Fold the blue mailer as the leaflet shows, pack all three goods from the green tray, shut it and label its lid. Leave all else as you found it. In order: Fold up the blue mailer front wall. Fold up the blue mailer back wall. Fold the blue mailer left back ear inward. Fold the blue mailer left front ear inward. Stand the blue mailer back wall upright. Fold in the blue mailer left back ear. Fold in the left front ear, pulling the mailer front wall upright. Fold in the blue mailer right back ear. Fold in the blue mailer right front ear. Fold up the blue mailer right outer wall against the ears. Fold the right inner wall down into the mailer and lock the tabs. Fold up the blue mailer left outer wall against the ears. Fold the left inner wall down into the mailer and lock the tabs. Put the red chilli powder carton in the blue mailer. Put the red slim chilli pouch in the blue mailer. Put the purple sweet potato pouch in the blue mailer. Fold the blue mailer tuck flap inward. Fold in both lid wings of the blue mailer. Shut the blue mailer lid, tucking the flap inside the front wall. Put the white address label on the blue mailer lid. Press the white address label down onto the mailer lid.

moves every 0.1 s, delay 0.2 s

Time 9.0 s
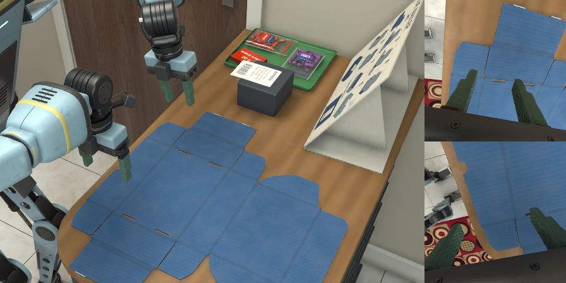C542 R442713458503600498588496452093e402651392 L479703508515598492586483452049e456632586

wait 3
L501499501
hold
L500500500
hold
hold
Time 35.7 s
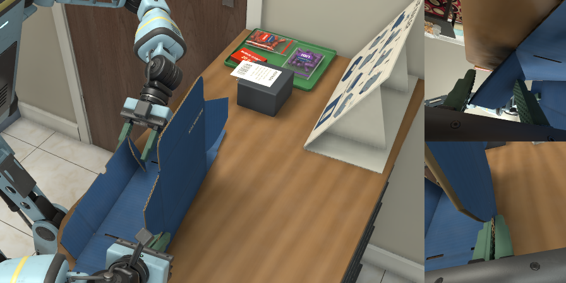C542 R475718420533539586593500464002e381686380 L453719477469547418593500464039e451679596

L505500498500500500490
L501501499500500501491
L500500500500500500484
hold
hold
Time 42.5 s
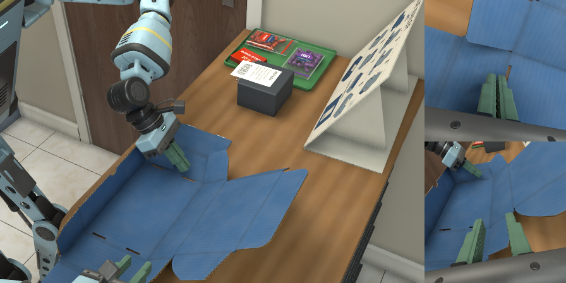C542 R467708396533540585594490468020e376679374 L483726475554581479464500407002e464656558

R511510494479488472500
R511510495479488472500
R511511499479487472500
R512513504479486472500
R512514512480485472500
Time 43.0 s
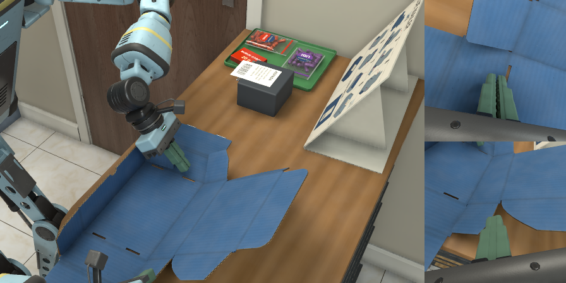C542 R472713393538552576580439502000e378680375 L483726475554581479464500407002e464656558

R510515519482484474500e498508502
R509513520484486478500
R505510516488490482500
R491506512496499488500
R475503511504508493500
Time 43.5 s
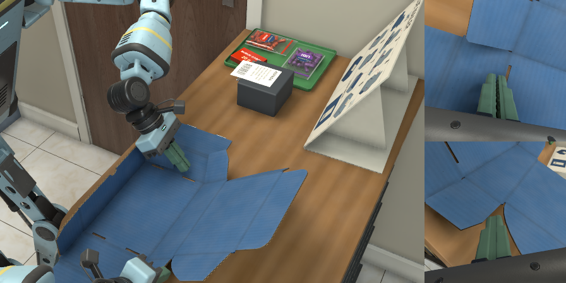C542 R478720401544557569537418544000e377684376 L483726475554581479464500407002e464656558

R468504514505513497500
R470507518503514500500
R474510524502512503500
R480511530502508504500
R486512537502504503500
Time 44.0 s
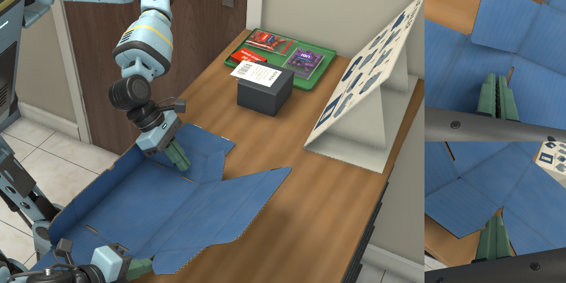C542 R467718404565549558534413535000e352686367 L483726476553582476461498408003e464656561

R492514543
R498518548
R506519545502496505500e521507507
R513508536503499504500
R499501495500500500500 L502501500500500500500
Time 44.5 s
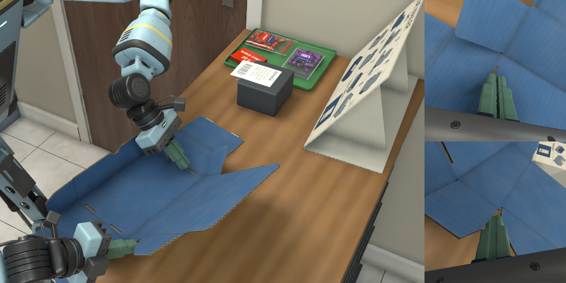C542 R462719417570549552537413532000e351685366 L483726476553581476460499408000e464656561

hold
hold
hold
R501501499
hold
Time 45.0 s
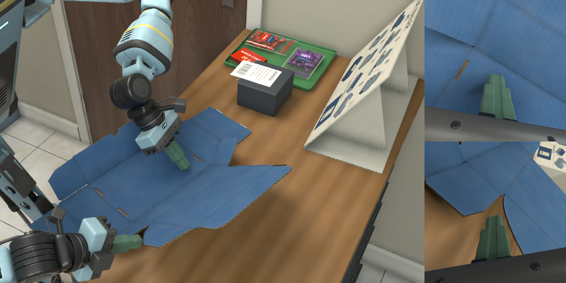C542 R463719417570548552537413532000e351684366 L483726476552582476459499409000e464655561

hold
hold
R494496496500500500540 L498490496500500501540
R486491490500500500540 L494480493501501502540
R476485483500500501540 L485483493505507507540
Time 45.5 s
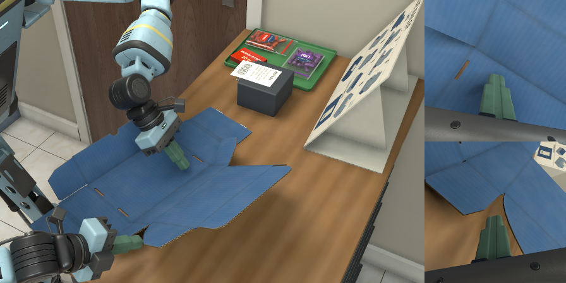C542 R463719417570548553537413532000e350684365 L483725476553582476460499408000e464655561

R470482480502501502540 L476494496510513513540
R475486484508504507540 L471502499513516517540
R483494492515506514540 L470506500513517519540
R490502500520508519538 L475513501511514516534
R494505504523510522500 L481519501508511512500
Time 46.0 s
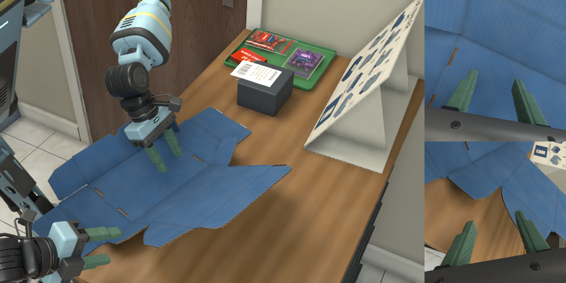C542 R450712409569550553545414522069e337676362 L471720473530594481442502418063e463649557

R495506505525511524500 L488521501505506507500
R495506505525512524500 L496517501502502502500
R496506506525512523500 L500511500
R496505506525511523500
R496506505525511524500 L501506500
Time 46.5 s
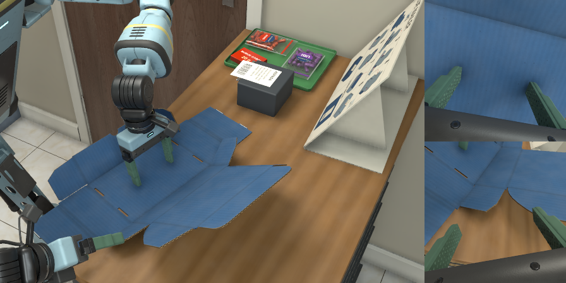C542 R447714411559551563577442475100e339677362 L465728473513598488431500427090e463653554

R497506504525511523500
R497505505525511523500
R497504505524511523500
R497504504524511523500
R497504504523510522500e500501500
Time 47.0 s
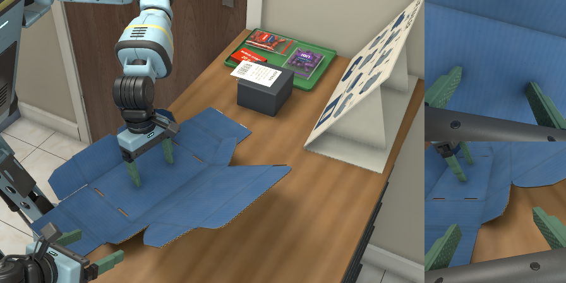C542 R444717414552543574582500442100e340680363 L465728473512598487431499428090e463653554

R498503503518508517500
R499502501512506510500
R500502501506503505500
hold
hold
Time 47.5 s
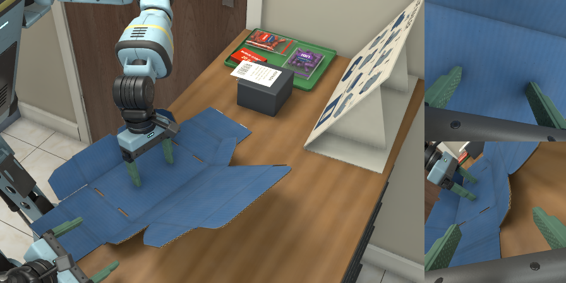C542 R443718416553533578565544438100e340681363 L465728473512598487431499428090e463653554

R500500499
R501500500
R506500506
R513500512
R520500518
R524500523
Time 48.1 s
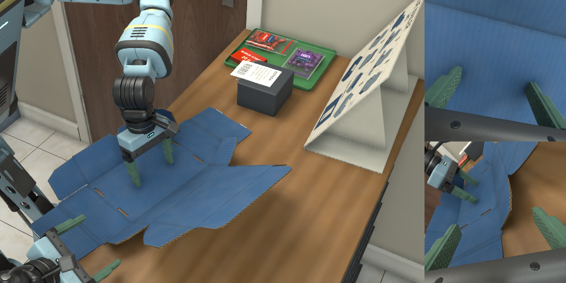C542 R445718418552534578565544438100e342682364 L465728473512598487431499428090e463653554

R525500525
R525500523499500500500
R521501520
R517500517
R513500512
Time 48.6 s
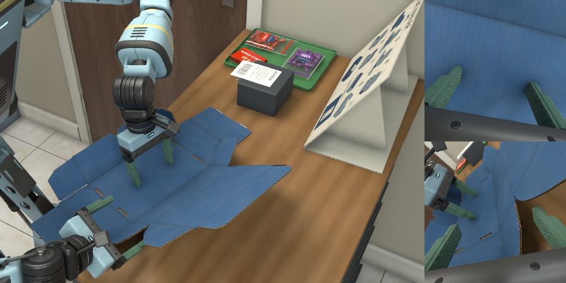C542 R458718431552534578565544438100e356685368 L465728473512598487431499428090e463653554

R510500509
hold
R502501501
hold
hold
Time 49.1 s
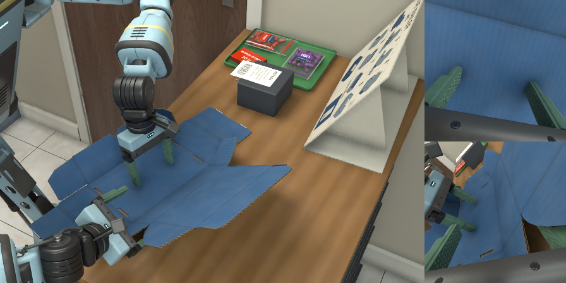C542 R462718436552534578565543438100e361686369 L465728473512598487431499428090e463653554

hold
hold
R500500498
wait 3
R499500501497500496460
R497499503493500493460
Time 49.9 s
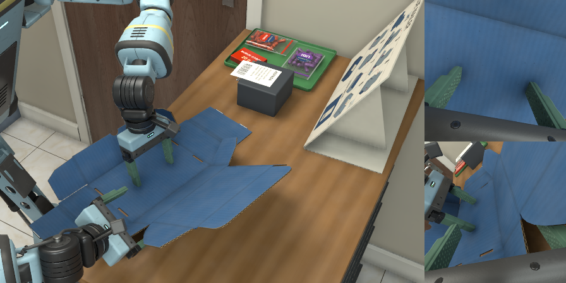C542 R462718435552534578565543438100e361686369 L465728473512598487431499428090e463653554

R496498505490500490460
R496497506489500488460e495490494
R495498506488500487460
R496498507488500487460
R496499508489500489473
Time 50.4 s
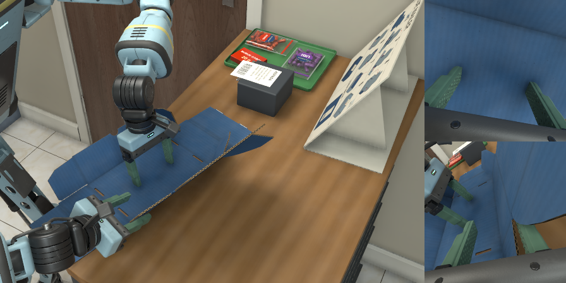C542 R460717438559537571571517432039e358682367 L465728473512598487431499428090e463653554

R498500508491500491500
R501500506
R502501504
R502501502
hold
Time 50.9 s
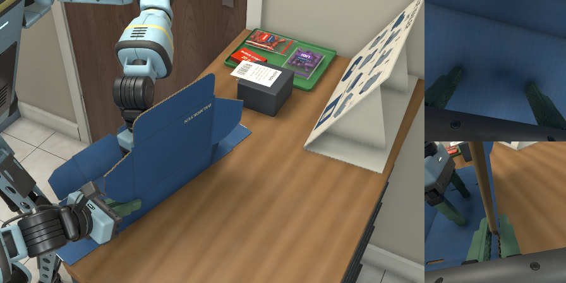C542 R459716441565537567572499431012e358679366 L465728473512598487431499428090e463653554

hold
R503501503
R505501505
hold
hold
R502500502 L500506500
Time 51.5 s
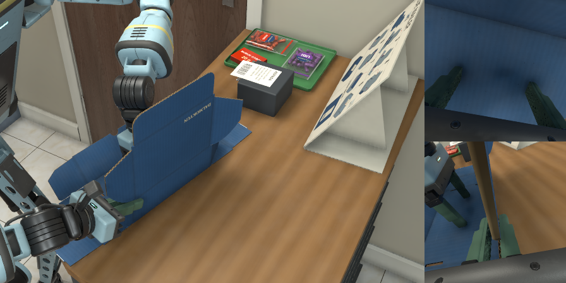C542 R460716442564538567572499431012e360679366 L465728473512598487431499428089e464653554

hold
R502500501500500500487
R502500501
hold
hold
hold
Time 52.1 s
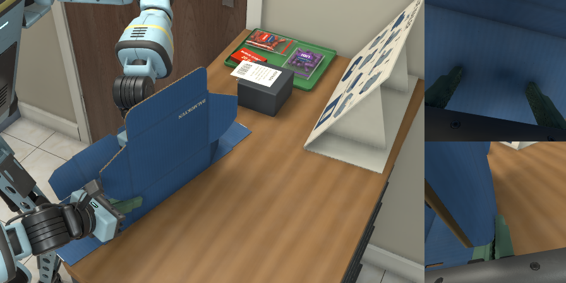C542 R460716442564538567572499431003e360679366 L465728473513598487431499428089e463653554

R502500500500500500500
hold
hold
L500498501501499499460
L501488501501499500460
R502500500 L502471501500499500460
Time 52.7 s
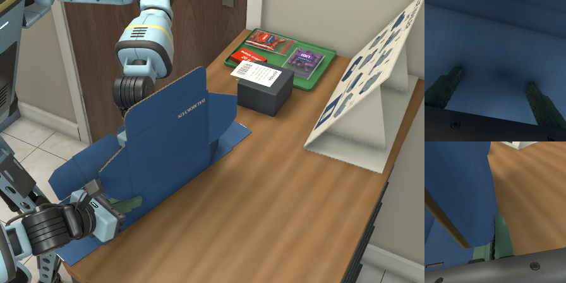C542 R460716442564538567573500431002e360679366 L465728473513598487431499428090e464653554

R501500499 L502459503500499500460
R502500497500499500500 L502455509498500501460
R504500494500498500500 L502458514496499503460
R508501488499494500500 L506467516494495506467
R513500480499490500500 L509477515492489508500e497494531
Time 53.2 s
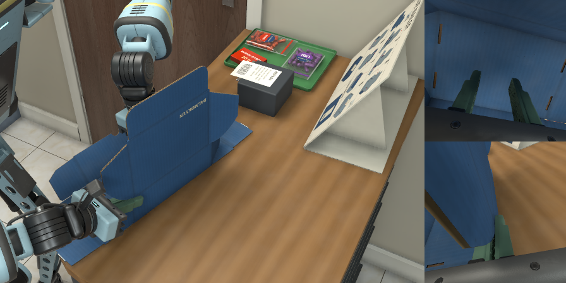C542 R461716441563538568573500432002e360680367 L465709476511598485432497427025e463643562

R516501476499488500500 L513487512490483509500
R518500476499488499500 L516494510488479511500
R519500476499488499500 L518499511487479512500
R519500477499488499500 L519502514486480512500
R516501480499489500500 L521509519485483513500
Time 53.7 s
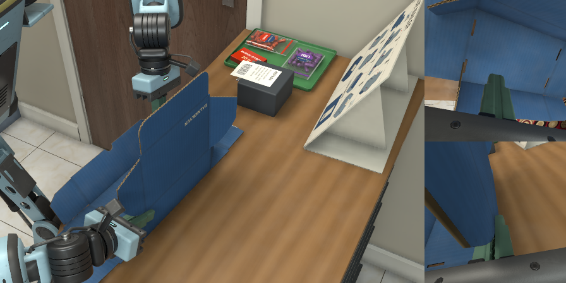C542 R469716430548538579586500448002e369687373 L472700483501595468457472414000e461646579

R513501484500490500500 L523516525484486513500
R508503490500494499500 L524519529483488513500
R504504496 L523519528483490513500
R501504498 L517515522487492510500
R500504499 L511509514492495506500
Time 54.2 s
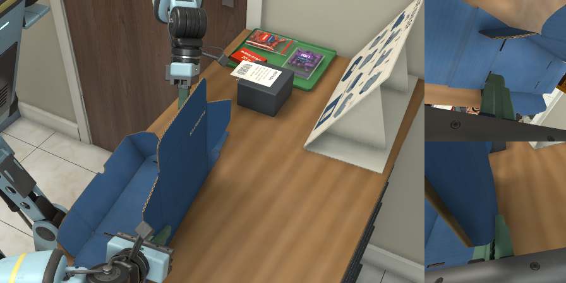C542 R476716422534537586593500464002e381686380 L484706496492580441493440420000e454659599

R500505499500500500500 L505504506496498503500
L502502501
hold
hold
L500500499
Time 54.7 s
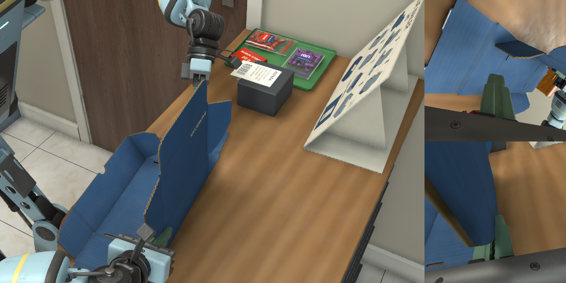C542 R476716422534537587593500464002e381686380 L489710501489572432503431427000e451663602

hold
L500500499
L500499498
hold
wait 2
L512506492495501498500e503504493
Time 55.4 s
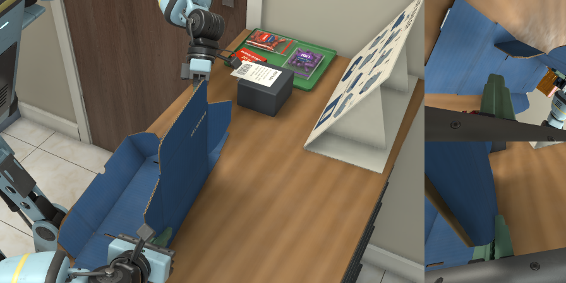C542 R476716422534537587593500464002e381686380 L488709501489572432503432427000e451663602

L524511484490502496500
R500505499499500500500 L529516476487501495500
L527520470485500495500
L514519469486497497500
L500516472489494499500
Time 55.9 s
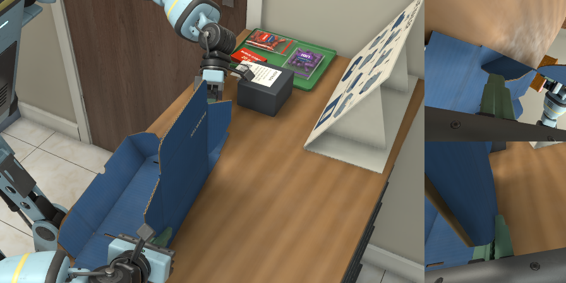C542 R476716422533537587593500464002e381686380 L500715491493559420497419441000e454672593

L486509482494489499500
L476503491498486500500
L474499495500488500500e500476515
L477499492500491500500e505472505
L480499488e508476495
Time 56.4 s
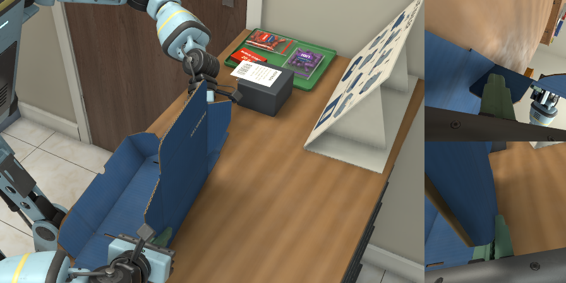C542 R476716422533537587593500464002e381686380 L492720483509551414506414450000e453672596

L482500484
L485500479
L489500476500499501500
L495500474499497504500
L502501474499494507500
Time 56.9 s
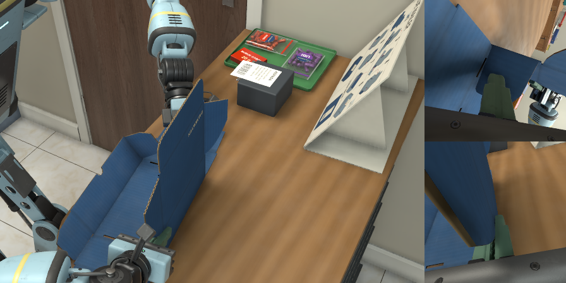C542 R476716422533537587594500465002e381686380 L483720473513550415508414450000e458663589

L508501476499491507500
L511500479499489507500
L514500483498489508500
L516500487498491507500
L511501493499495504500
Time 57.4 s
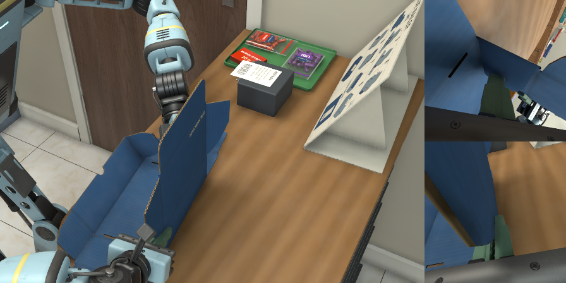C542 R476716422533537587593500464002e381686380 L487720461519551416528415455000e458674580

L503500499500499500500
L488500513501506495500
L477500527502513490500
L482500532502513490500e497475528
L493500530501509493500e499469521
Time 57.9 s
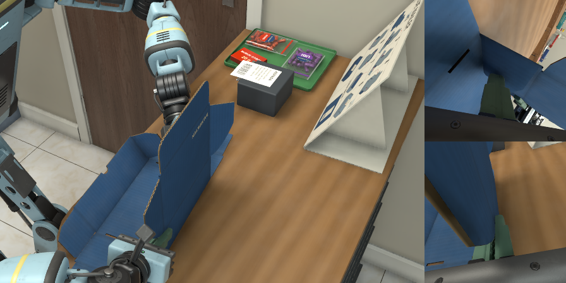C542 R476716421534537586593500463002e381686380 L484720465517551415522414453000e458673584

L498501529501507494500e499465516
L504501526501505496500e494487518
L511500521e489513520
L513502519e488522519
L511500514e492513513
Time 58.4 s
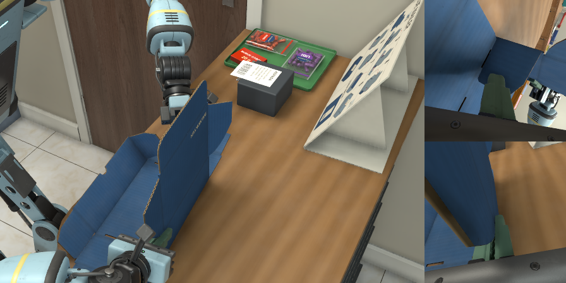C542 R476716421534538586593500463002e381685380 L485720480513550415509414450000e455665595

L506500506
L502500501
hold
hold
hold
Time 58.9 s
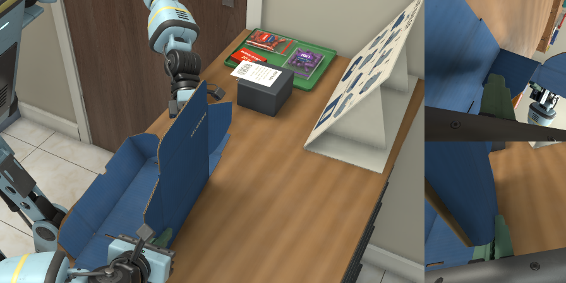C542 R476716421534538586593500464002e381686380 L488720484513550415508414450000e453668599

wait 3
L495492508506504496540
L488482517513508492540
L484473524518511489540
L479471525522513487540
L473474514525511483500
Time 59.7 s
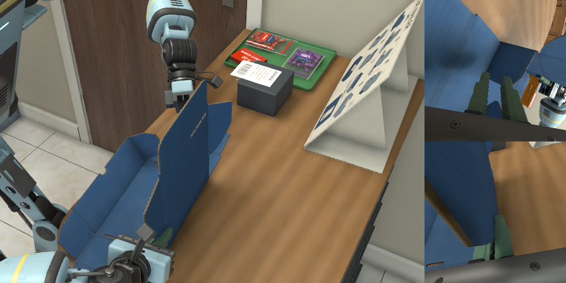C542 R476716421534538586593500464002e381686380 L483713490510563423494423436031e452659603

L470479500526508479500
L468484489526505476500e518467460
L467488483526502474500e522464439
L474503480524498474500e523476422
L485518479521495476500e519502414
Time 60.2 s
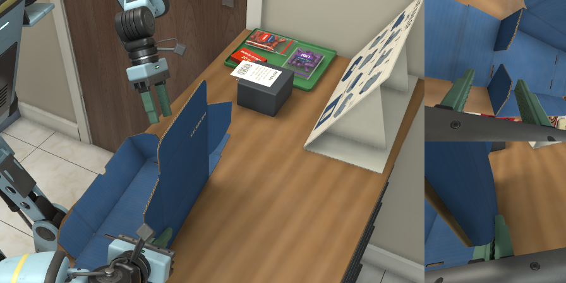C542 R476716421534538586593500464002e381685380 L465702490533585458462471412057e458640588

L500532482513496485500e512523439
L515537486505498493500
L524537491
L525529490
L525520490
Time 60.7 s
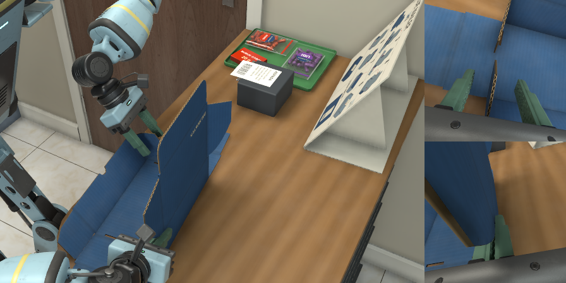C542 R476716421534538586593500464002e381686380 L468718482555580479464500407057e463648561

L524512491
L521509492
L518512494
L515513495
L513511496
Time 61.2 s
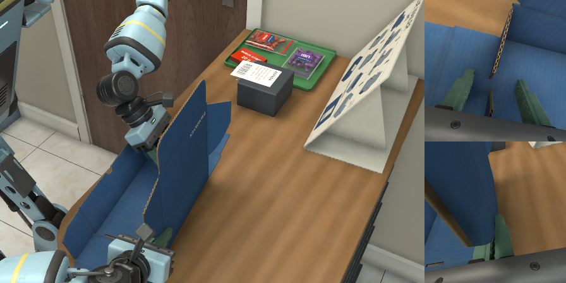C542 R476716421534538586593499464002e381686380 L480724476555581478464500407057e464652559

L509509497
L507507498
hold
L501504500
hold
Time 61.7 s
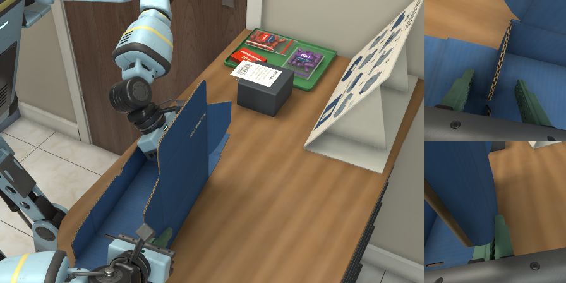C542 R476716421534538586593500464002e381686380 L485726474554581479464500407057e464653557

hold
L500504501500500499460
L500504501500500499460
L500504501500500499460
L500504501499500499461
hold
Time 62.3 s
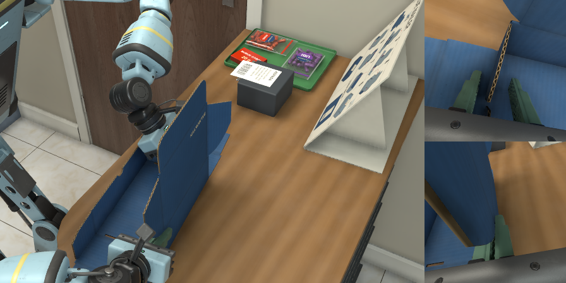C542 R476716421534538586593500464002e381686380 L485726474555581479463500407025e464653557

L500504501500500500500
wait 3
L499506500
hold
hold
R499504500500500500528
R498503497
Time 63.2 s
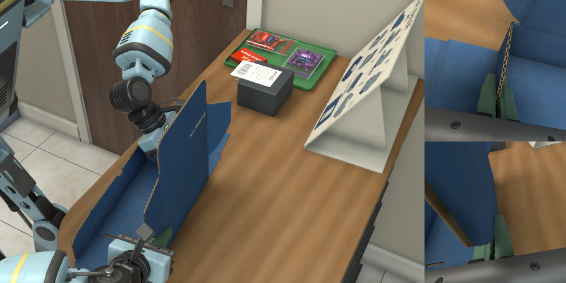C542 R476716421534538586593500464002e381686380 L485725475555581478464500407002e464653557

R493495483
R488484468
R484481458
R483480456
R485482461500499500500
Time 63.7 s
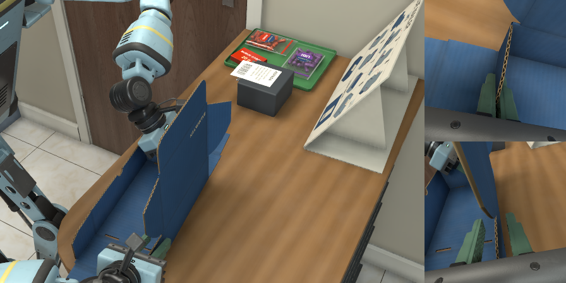C542 R470710407534538586593500463030e377683375 L485725475555581478464500407002e464653558

R489486470
R494493484
R498499495
hold
hold
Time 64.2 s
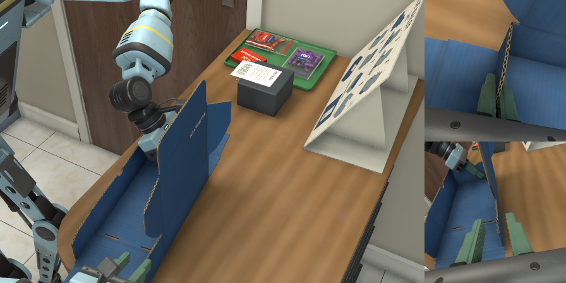C542 R466705396533538586593499464030e374679372 L485725475555581478464500407002e464653558

R504504498495497493469
R507508496488494485500
R509511495483491478500
R511512494480489474500
R512512493479488473500e504497502
R512512493479488472500
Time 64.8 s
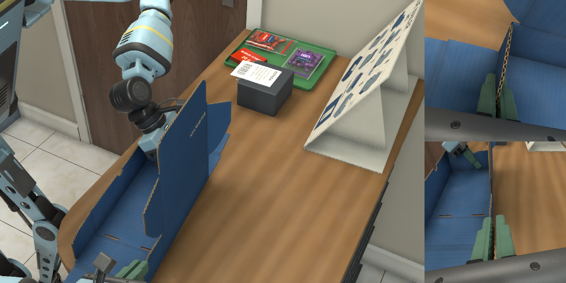C542 R469709395535545582593469478000e377679374 L485725475555581478464500407002e464653558

R511514498479488472500
R511514504480487473500
R512515512480485473500
R512515519481484474500
R510514519484485478500
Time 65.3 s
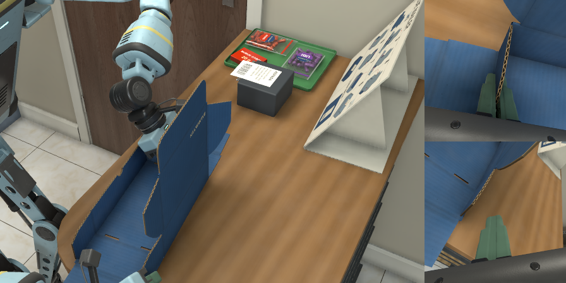C542 R475715394543555572564426520000e377681375 L485725475555581478464500407002e464653558

R505510514488490483500
R490506511496500488500
R475502509503509492500
R471501510505513496500
R476500513503515499500e456496483
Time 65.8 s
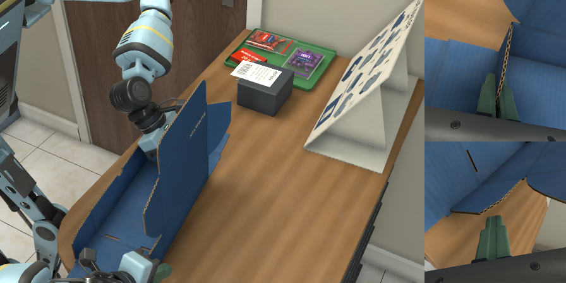C542 R473721404554553566532415542000e366687372 L485725475555581478464500407002e464653558

R481500517501514500500
R485501519501511500500
R490501522501507500500
R495500525
R501500526
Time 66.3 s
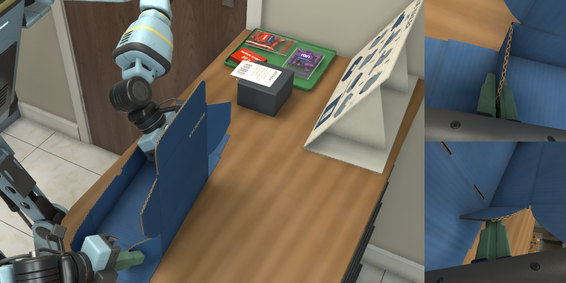C542 R463721411568550554539413532000e350684366 L485725474554581478463500407002e464653558

R507501526
R513501523502501501500
R517500519505505503500
R520500515506508505500
R521500510506509505500
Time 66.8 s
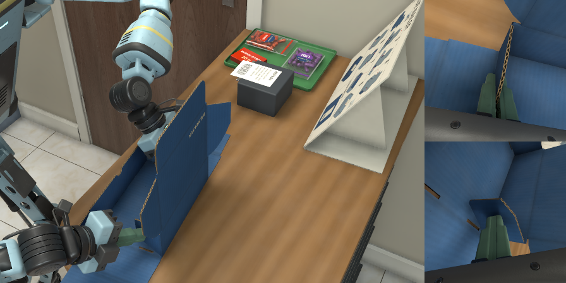C542 R466721425569550553540413529000e357686368 L485725474554581478463500407002e464653558

R521501505507510505500
R522501501507510504500
R517501499505507503500
R510501498
R494501498498497499500e495494495
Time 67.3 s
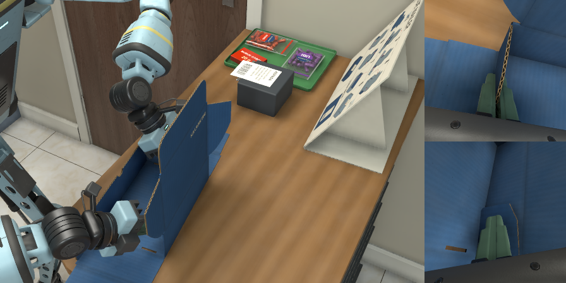C542 R477721429573550547552415510000e366689373 L485725475555581480466500406002e464653557

R473501498493490496500
R461501490490487493500
R461501477490487493500
R467499470493488495500
R473495473497488498500
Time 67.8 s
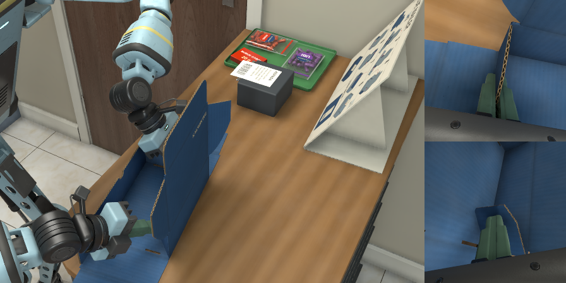C542 R465721425570550551543414525000e354684366 L485725474555581479464500407002e464653557

R473492474498486501500
R467490470498482502500
R460489472498481501500
R455491482499482501500
R452497496498483502500
